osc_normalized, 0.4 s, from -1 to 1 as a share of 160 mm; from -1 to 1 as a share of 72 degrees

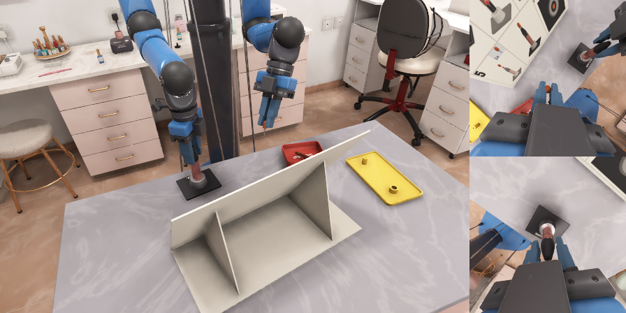R 515 80 113, 0 0 -100, 99 -17 0, 34. L 451 274 184, 42 -21 -88, -46 -89 0, 11. Base. Camera 1146 339 630, -76 -17 -62, -16 98 -7

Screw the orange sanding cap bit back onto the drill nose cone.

[-0.003, 0.001, 0.003, -0.004, -0.002, 0.677, 0.27, 0.000, 0.000, 0.000, 0.000, 0.000, 0.000, 0.99, 0.000, 0.000, 0.000]
